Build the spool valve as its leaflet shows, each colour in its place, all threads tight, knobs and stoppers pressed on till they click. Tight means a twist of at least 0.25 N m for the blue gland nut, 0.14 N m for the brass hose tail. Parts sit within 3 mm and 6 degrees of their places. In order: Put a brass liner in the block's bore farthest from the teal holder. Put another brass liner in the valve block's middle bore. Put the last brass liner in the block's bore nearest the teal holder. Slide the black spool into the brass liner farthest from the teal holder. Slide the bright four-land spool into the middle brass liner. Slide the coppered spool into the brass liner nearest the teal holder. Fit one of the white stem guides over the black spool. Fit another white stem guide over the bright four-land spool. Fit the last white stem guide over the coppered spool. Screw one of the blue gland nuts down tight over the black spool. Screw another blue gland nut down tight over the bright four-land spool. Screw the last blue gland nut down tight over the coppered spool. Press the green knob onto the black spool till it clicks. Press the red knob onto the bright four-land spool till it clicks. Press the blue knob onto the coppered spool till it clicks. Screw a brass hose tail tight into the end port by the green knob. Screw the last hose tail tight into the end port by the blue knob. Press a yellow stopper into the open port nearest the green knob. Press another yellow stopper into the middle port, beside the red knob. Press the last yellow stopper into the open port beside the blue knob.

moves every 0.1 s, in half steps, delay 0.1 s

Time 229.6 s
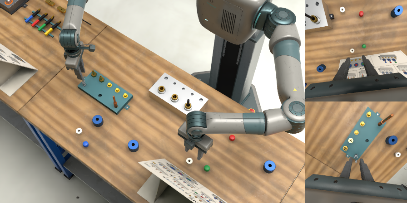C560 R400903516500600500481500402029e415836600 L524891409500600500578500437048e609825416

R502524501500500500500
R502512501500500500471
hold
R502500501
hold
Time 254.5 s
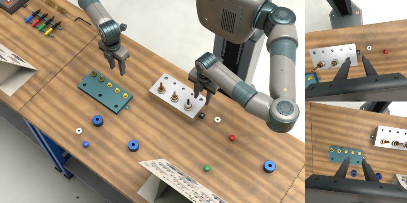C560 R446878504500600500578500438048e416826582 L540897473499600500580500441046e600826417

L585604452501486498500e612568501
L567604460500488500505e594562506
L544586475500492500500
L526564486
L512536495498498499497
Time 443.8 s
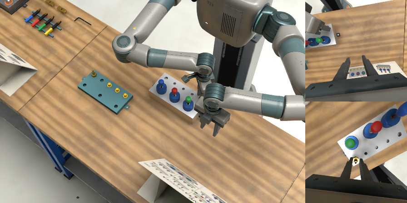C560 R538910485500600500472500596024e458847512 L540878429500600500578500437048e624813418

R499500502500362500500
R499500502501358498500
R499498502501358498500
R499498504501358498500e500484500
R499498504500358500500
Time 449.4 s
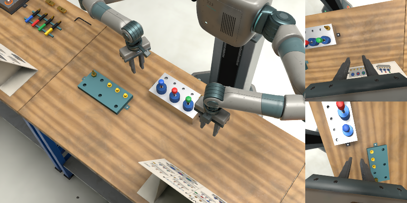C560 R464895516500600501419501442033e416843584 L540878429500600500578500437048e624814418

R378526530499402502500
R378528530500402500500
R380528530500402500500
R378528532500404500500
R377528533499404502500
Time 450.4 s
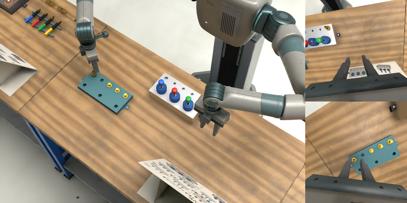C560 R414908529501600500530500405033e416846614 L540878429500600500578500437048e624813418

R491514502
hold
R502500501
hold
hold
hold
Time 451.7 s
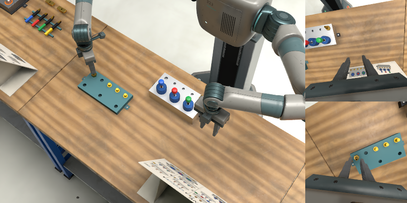C560 R411911530500600500533500405033e416847615 L540878429500600500578500437048e624813418

R505530497e500506494
R503540497
R502540499
R502528501
R504516501500500500467
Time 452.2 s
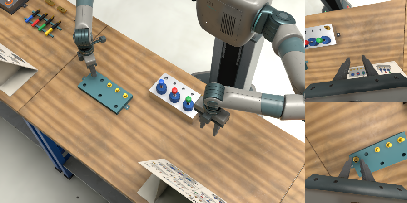C560 R411918529500600500533500405033e417848614 L540878429500600500578500437048e624813418

hold
R502502501
R502500501
hold
hold
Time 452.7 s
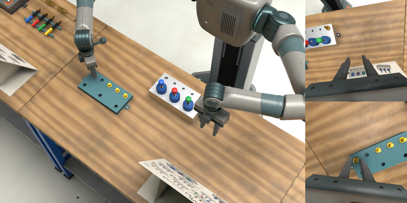C560 R411919529500600501533501405027e417849614 L540878429500600500578500437048e624813418

hold
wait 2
R502478501
R504460501
R515450500498498499500
R534454497498494499500
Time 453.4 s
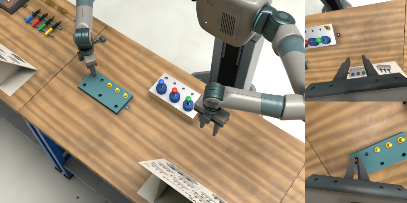C560 R411916529500600500533500405012e417848614 L540878429500600500578500437048e624813418

R569460491500482500500
R601462488500466500500
R629464483500450500500
R644464480501440498500
R652466481501434498500
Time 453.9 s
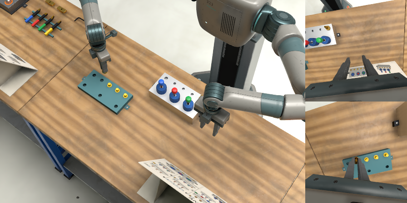C560 R429908526499600500552500414012e416846612 L540878429500600500578500437048e624813418

R657468480501430498500e495492418
R658474480501430498500e500496401
R658482480502430499500e504502385
R658486480502430499500e509506372
R658490480501430498500
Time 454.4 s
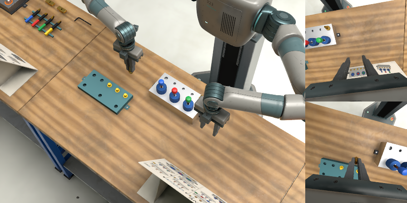C560 R461902522499600500587500450012e415846594 L540878429500600500578500437048e624813418

R658492480501432498500
R654494481501434498500
R635498484501448498500
R611504488501466498500
R572514494501482498500
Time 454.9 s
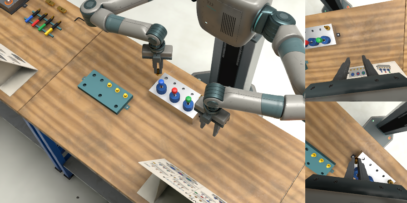C560 R492901517500600500600500494012e421848563 L540878429500600500578500437048e624813418

R540520498
R514516502498498499500
R504510501
hold
R501500502
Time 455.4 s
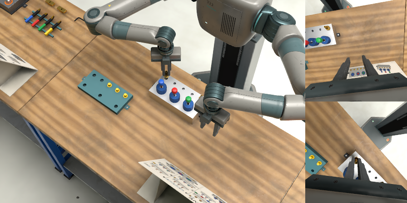C560 R499905516500600500600500499012e425851554 L540878429500600500578500437048e624813418

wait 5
R499498502
R499500504
hold
hold
hold
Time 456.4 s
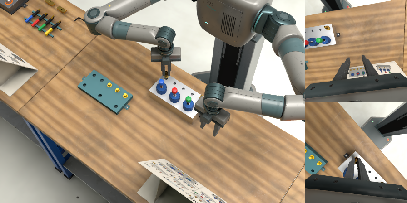C560 R499905516500600500600500499012e425851554 L540878429500600500578500437048e624813418

hold
R499502502
R499506502
R499508502
R499510502
R499510502
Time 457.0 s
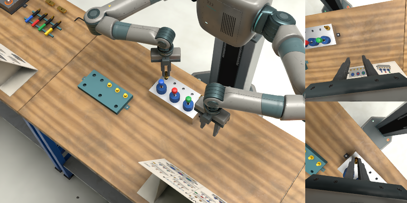C560 R499906516500600500600500499012e425852555 L540878429500600500578500437048e624813418

R499510502
R501508502
R501508502
R501506502
hold
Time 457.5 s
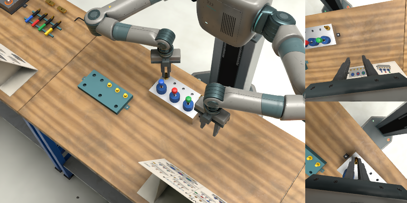C560 R499908516500600500600500499012e425854555 L540878429500600500578500437048e624813418

R501498502
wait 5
R501500504500546500500
R501500504501594498500
R501500504501628498500
R501500504501638498500
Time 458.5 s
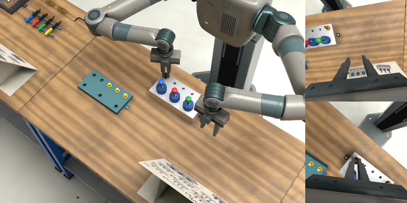C560 R499908516500600500597500477012e425854555 L540878429500600500578500437048e624813418

R501500504502642501500
R501500504502642501500
R501500504502644501500e499510502
R501500504500642500500
R499500504500644500500
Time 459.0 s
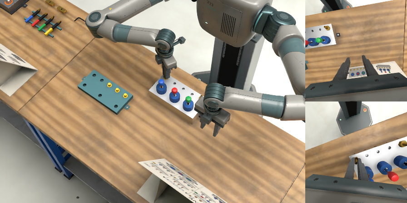C560 R499908516500600500530500405012e426857555 L540878429500600500578500437048e624813418

R499500504500642500500
R498500506502644501500
R498500506502642501500
R498500506500642500500e501510504
R498500506500642500500
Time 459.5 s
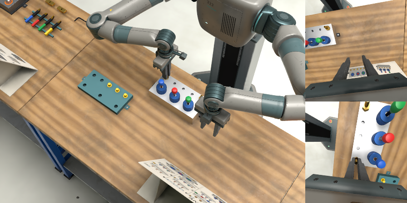C560 R499908515500600500432500426012e427860555 L540878429500600500578500437048e624813418

R498500506500644500500
R500500506502644499500
R500500506502642499500e499508504
R500500508502640499500e493480504
R500500508502638501500e491476504
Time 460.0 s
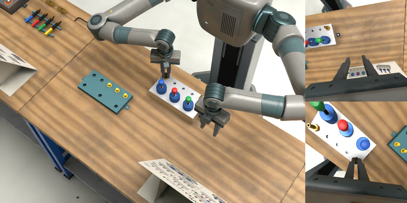C560 R499908515500600500402500522012e427862555 L540878429500600500578500437048e624813418

R500500508502638501500e495486503
R500500508502640501500
R500500508502642501500
R500500506502636501500
R502500507502566501500e490458499
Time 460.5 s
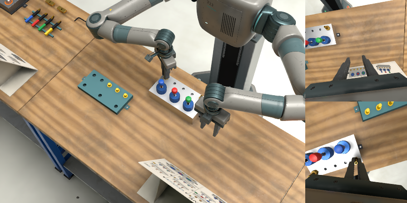C560 R498909515500600500468500595012e426860556 L540878429500600500578500437048e624813418

R502500507502476501515e480402499
R503500505501402498509e481400503
R501500504501368498500
R499498502501356498500e498468501
R499498502500354500500
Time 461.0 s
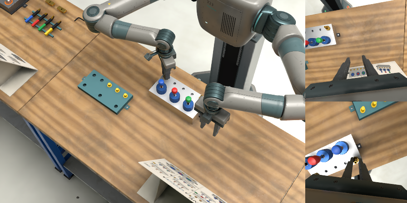C560 R499909516500600500457500590021e424848555 L540878429500600500578500437048e624813418

R499498502498354499500
R501498502498356499500e500488500
R501498502498356499500
R501498502500354500500
R501498502500354500500e498490501
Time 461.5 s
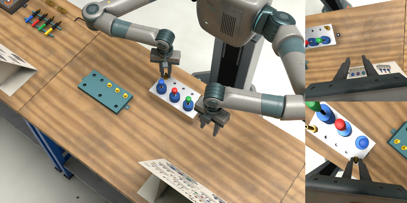C560 R499909516500600500400500506021e424844555 L540878429500600500578500437048e624814418

R501500502500354500500
R501500502500356500500
R501500502500354500500
R501498502500354500500e495488503
R501498502501354498500
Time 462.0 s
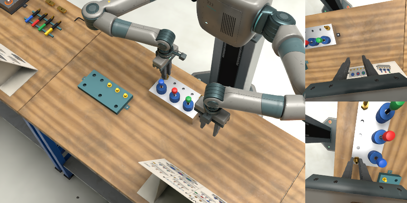C560 R499909516500600500447500416021e424843555 L540878429500600500578500437048e624813418

R499498502501356498500
R499498502500356500500
R499498502498356499500e497492505
R501498504498354499500
R501498502500354500500
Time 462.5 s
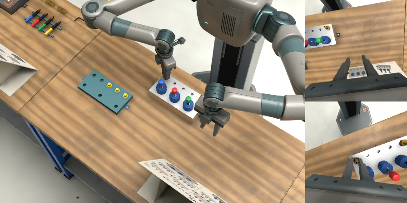C560 R499909516500600500548500412021e424841555 L540878429500600500578500437048e624813418

R501500502500354500500e501488498
R499500502500354500500
R499498502500354500500
R499498502500356500500
R501498502500356500500e501490498
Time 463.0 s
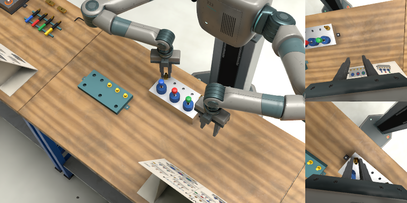C560 R499909516500600500600500500021e424839555 L540878429500600500578500437048e624814418

R501498502498354499500
R501498502498404499500
R499500502500496500500
R499500502500580500487
R499500502500626500500e502504501
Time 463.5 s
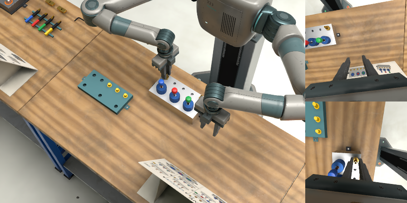C560 R499909516500600500571500571021e424837555 L540878429500600500578500437048e624813418

R503498505500642500500
R501498502500644500500
R501498502502646501500
R501498502502646501500
R499498504500646500500e499508504
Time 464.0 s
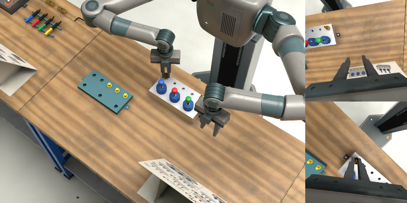C560 R499909516500600500598500481013e424839555 L540878429500600500578500437048e624813418

R499498504500646500500
R499498504500646500500
R499498504502646501500e499508502
R499498504502644501500
R498498506502644501500
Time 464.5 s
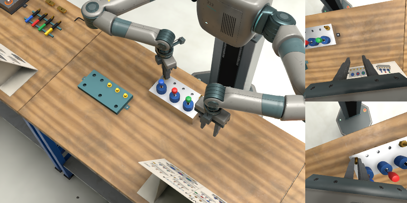C560 R499909516501600500530500405013e424841555 L540878429500600500578500437048e624813418

R498498506502646501500e502508501
R498498506502646501500
R498498508502646501500
R498498508502646501500
R498498508502646501500e499508504
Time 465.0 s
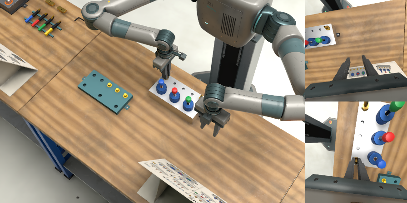C560 R499909515501600500431500428013e424843555 L540878429500600500578500437048e624814418

R500498508502646501500e499506502
R500498508502644501500e499506502
R500498508502644501500e505508497
R500498508502644501500e502508499
R500498508502646501500e502508499
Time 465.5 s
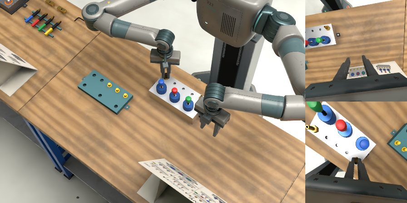C560 R499909515501600499403501525013e424845556 L540878429500600500578500437048e624813418

R500498506502646501500e502512499
R500498506502646499500
R500498506502646499500
R502498507502632499500e502508501
R502498507502588501500
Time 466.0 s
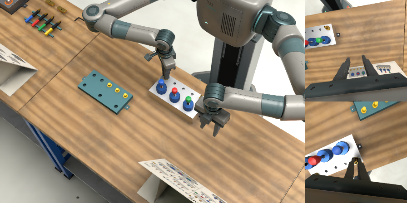C560 R499909516500600499476501597012e424848556 L540878429500600500578500437048e624813418

R502498507502544501500
hold
hold
hold
R501498502500500500500
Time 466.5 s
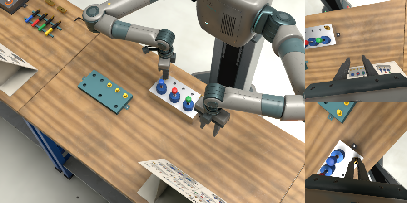C560 R499909516500600500515500599012e424848555 L540878429500600500578500437048e624813418

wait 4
R501498502500500500500
hold
hold
hold
R501498504500460500514
R501498504500422500509
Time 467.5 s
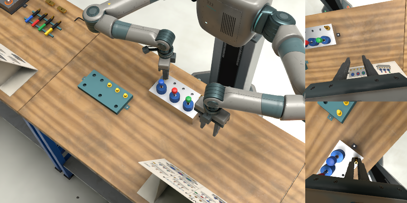C560 R499909516500600500515500599012e424848555 L540878429500600500578500437048e624813418

R500498506500388500500
R501498504500372500500e497492503
R501498502500362500500
R501498502500358500500
R501500502500356500500e498488501
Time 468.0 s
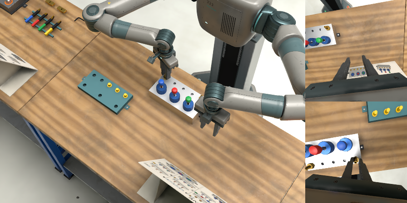C560 R499909516500600500435500576021e424847555 L540878429500600500578500437048e624813418

R501500502500356500500
R499498502500354500500
R499498502500354500500
R499498502501354498500e499490502
R501500502501356498500
